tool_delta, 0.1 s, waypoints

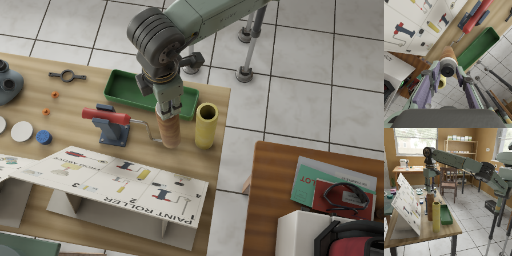R -52 724 319, 0 100 0, -44 0 90, 36. Base. Camera 1790, 1 94 34, 100 -1 0

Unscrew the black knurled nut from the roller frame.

R500500501500500550500 B500500500
